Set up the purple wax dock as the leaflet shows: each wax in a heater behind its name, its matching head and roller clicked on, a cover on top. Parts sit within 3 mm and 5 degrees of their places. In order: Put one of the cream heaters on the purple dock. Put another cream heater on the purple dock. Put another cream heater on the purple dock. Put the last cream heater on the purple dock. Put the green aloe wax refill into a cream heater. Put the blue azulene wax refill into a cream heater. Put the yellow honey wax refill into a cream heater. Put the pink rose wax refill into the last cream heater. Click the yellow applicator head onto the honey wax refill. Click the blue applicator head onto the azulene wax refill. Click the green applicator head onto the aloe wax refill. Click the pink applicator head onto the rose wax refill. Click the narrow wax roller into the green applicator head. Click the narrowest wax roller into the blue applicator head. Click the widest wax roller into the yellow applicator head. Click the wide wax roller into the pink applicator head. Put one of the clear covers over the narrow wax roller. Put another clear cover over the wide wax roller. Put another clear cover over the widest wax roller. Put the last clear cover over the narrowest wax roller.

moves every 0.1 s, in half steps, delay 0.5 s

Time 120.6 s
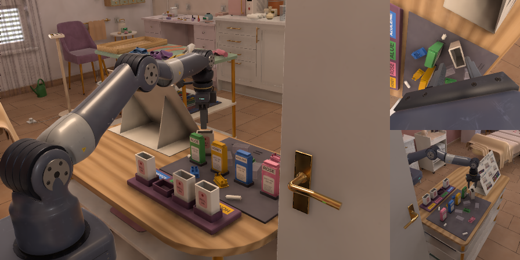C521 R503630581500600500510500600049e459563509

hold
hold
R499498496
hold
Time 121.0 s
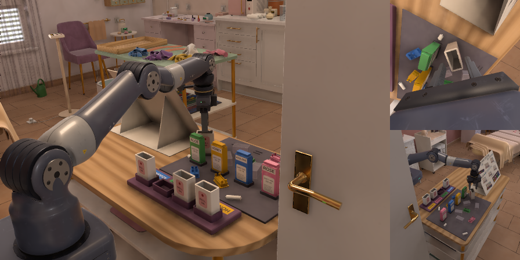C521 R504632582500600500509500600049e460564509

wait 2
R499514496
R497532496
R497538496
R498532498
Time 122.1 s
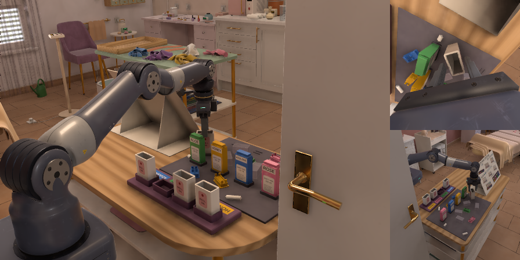C521 R503638581500600500509500600049e460565510

R499498496500500500460
R499498496500500500464
hold
hold
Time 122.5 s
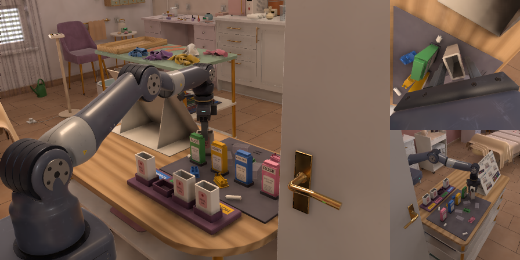C521 R503640582500600500509500600049e460566510

R500494498
R499474496
R497448492500502500500
R494420489
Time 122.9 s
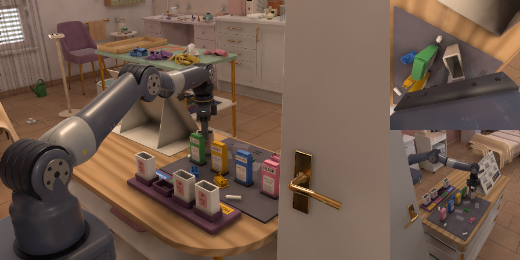C521 R503640581500600500509500600034e460566510

R494400485500504500500
R491392481500506500500
R490398473500508500500
R479420455500512500500
R469446434500520500500
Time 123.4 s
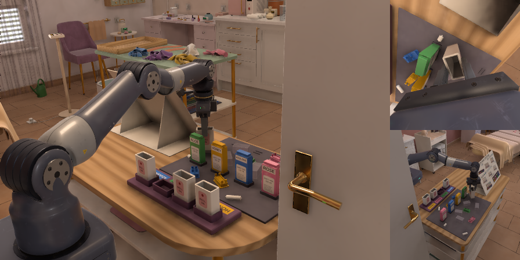C521 R503633581500600500510500600034e459560508

R461478419500524500500
R457508410500528502500
R455526406500530502500
R455534406498530500500
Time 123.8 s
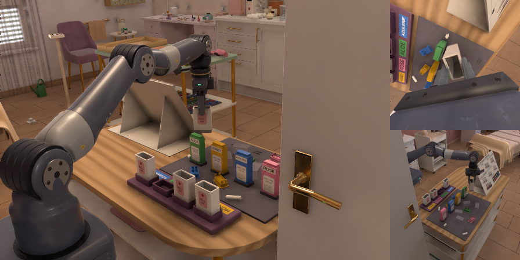C521 R501611576500600500515500599034e455544502

R455536408498528500500
R453538408500528500500
R453538408500528500500
R455538408498528502500
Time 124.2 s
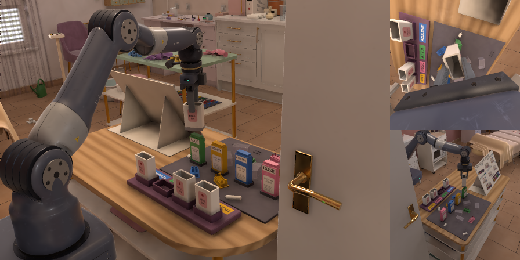C521 R492609559500600501534499594034e447523487

R458538412498528502500
R458538414498528500500
R467532430500522500500
R476526451500514500500
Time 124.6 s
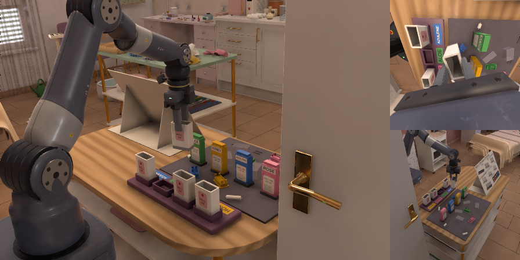C521 R482617539501600501554499584034e441512476

R485516472498508500500
hold
hold
hold
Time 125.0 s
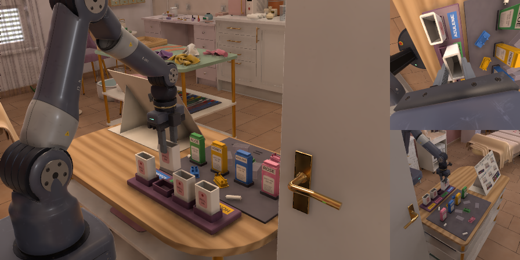C521 R472626520500600500571500571034e437508469

hold
hold
R500500500
hold
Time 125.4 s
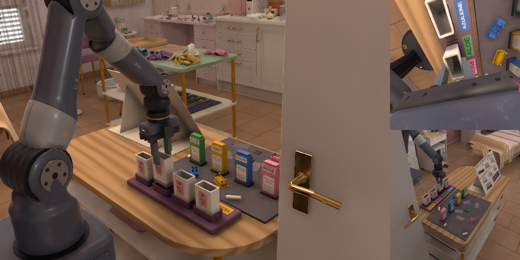C521 R470629515500600500574500567034e437507468

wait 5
R502508498
R501516496
R500522498
R500522498
R500524498
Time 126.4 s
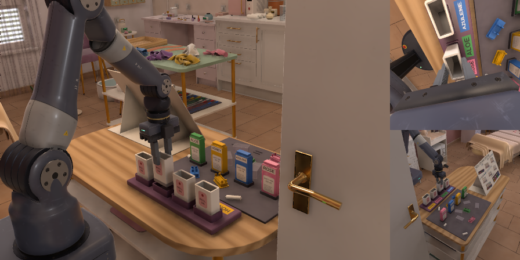C521 R470629515500600500574500567034e437507468

R500522498
R500512498
R500502498
hold
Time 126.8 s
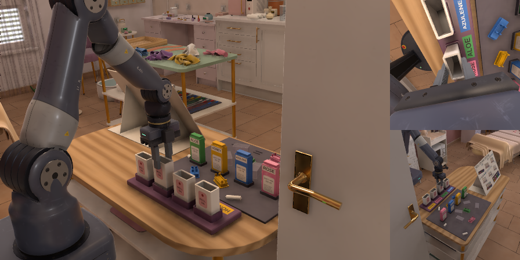C521 R470634515500600500574500567034e439509471

hold
R500502498500500500515
hold
hold
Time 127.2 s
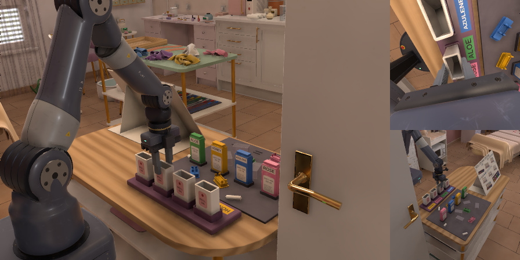C521 R470637515500600500574500567034e440510473

hold
R502486500
R502464500
R506442509500500500492
R515426528
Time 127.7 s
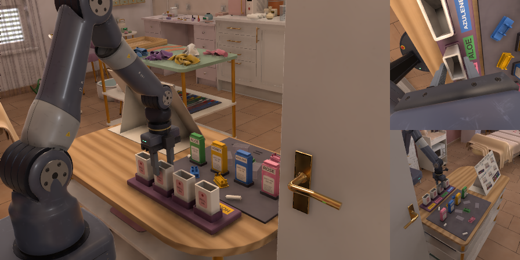C521 R470637515500600500574500567048e441510473

R526438551
R538466575
R544494588
R547508590
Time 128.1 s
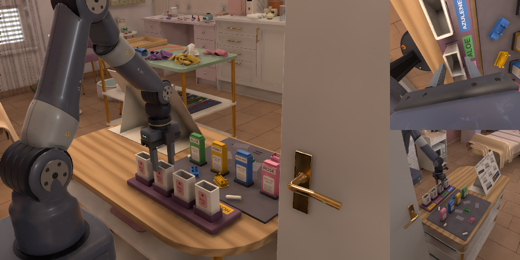C521 R470632515500600500574500567047e439509471

R547512590
R547512590502500500500
R547512590
R545514590
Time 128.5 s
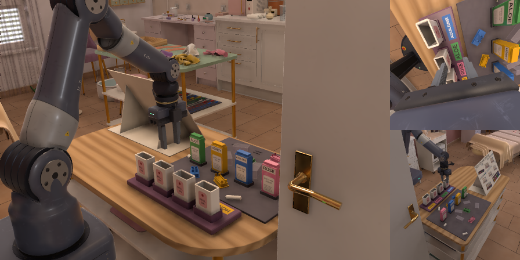C521 R478622531500600499574500567041e441512475

R538512575
R529508554
R517504534
R508502513
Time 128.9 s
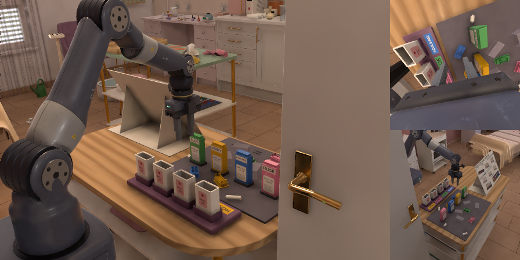C521 R489625552500600499574501567041e449525489

hold
hold
hold
R500514498
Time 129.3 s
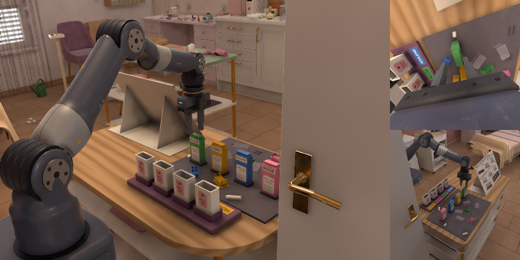C521 R495627565500600499574501567041e454537498

R500532498
R500538498
R500532498
R500518498
R500504498
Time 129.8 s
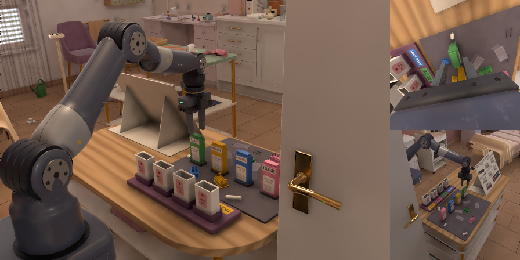C521 R496628565500600500574500567041e454538498

R500498498
R500498498500500500460
hold
hold
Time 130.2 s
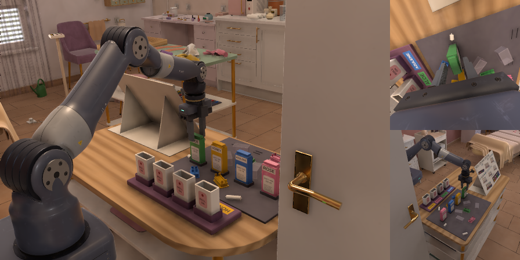C521 R496636565500600500574500567041e455540500

hold
hold
hold
R499494496
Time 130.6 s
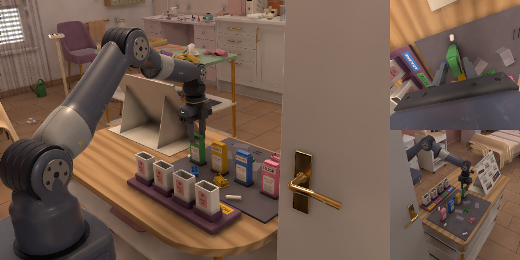C521 R496636565500600500574500567031e455541500

R499476496
R496454488
R482444464
R468444436
R461446419
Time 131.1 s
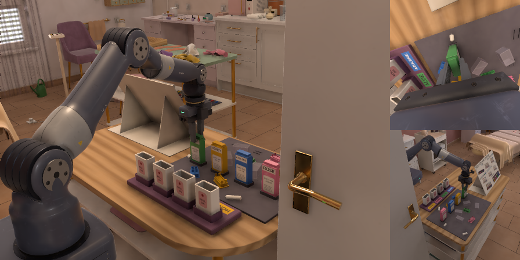C521 R496636565500600500574500567024e455540500

R458452415
R456452414
R456454416
R458456414
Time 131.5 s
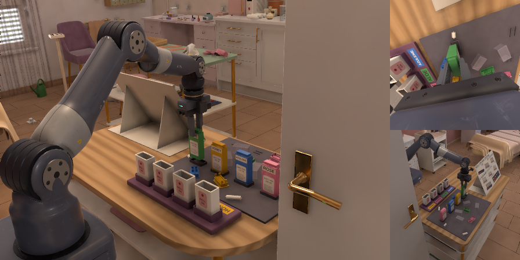C521 R493626560500600500574500567024e451529493

R458458412
R456464414
R456474416
R467488432
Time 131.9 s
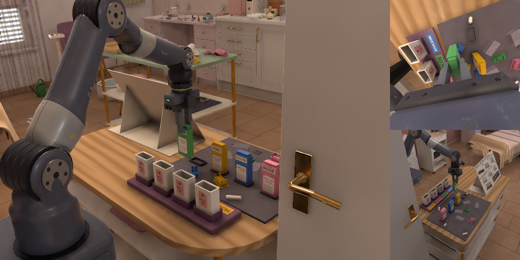C521 R484616542500600500574499567024e442514478

R478500453
R488504478
R497502492
hold
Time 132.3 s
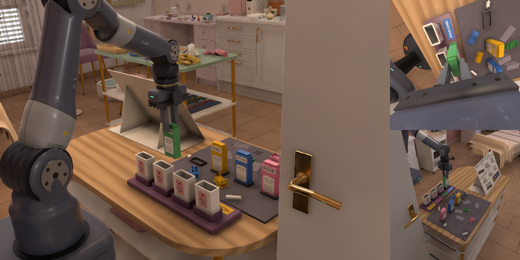C521 R474608523500600500574500567024e432504461

hold
hold
hold
hold
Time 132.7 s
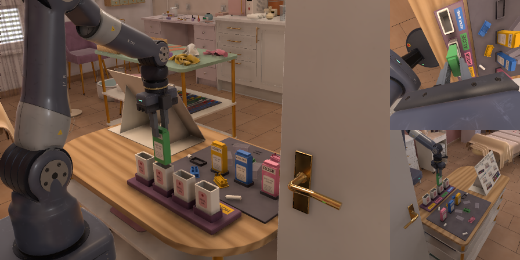C521 R470607515500600500574500567024e429502457

R500508500
R500518500
R500524498
R502526498
R502540498
R500554498
R500560500
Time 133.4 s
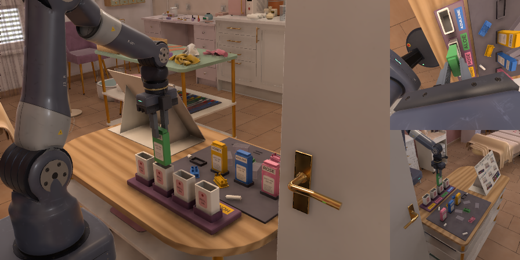C521 R470609515500600500574500567024e430502458

R500556500
R500544498
R500528498
R500510498
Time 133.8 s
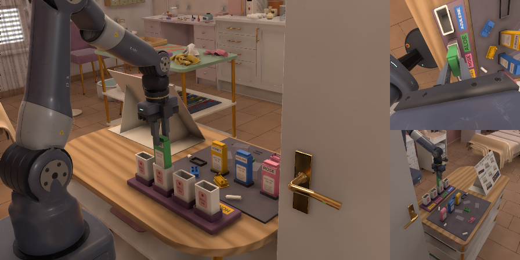C521 R470617515500600500574500567024e433504463

R500502498
hold
hold
R500500498500500500515
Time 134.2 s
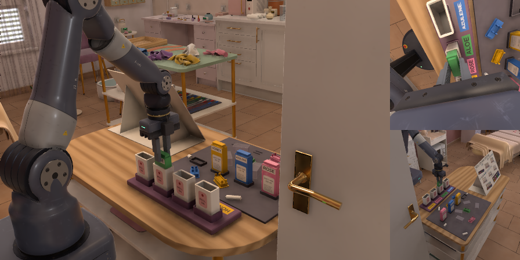C521 R470628515500600500574500567024e437507468

hold
hold
hold
R500488498
R502468498
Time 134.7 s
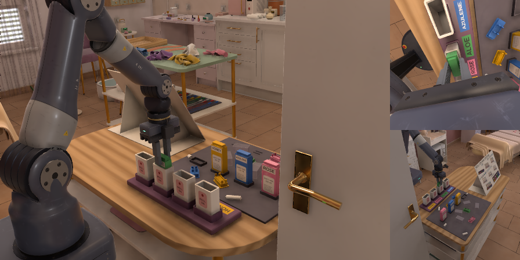C521 R470629515500600500574500567024e437507469

R512446500
R529430504
R552440508
R575472514
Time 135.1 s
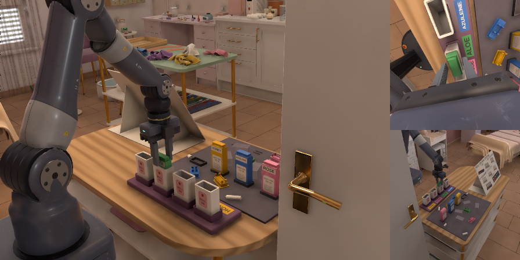C521 R470629515500600500574500567039e437507468

R590502516500498500500
R596516517
R596522517
R594522518
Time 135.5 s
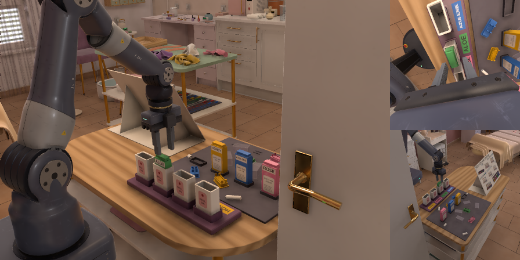C521 R475617516500600500574500567039e436505463

R594522518
R594522516
R594522516
R592522516
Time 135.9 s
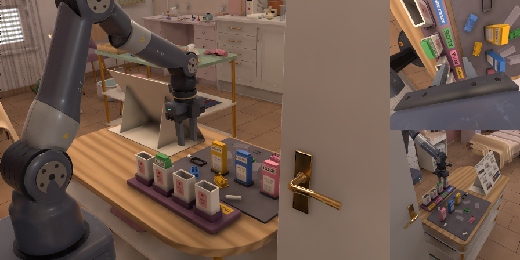C521 R494618520500600500573500568039e448512470

R577520514
R556514509
R533508505
R512502500
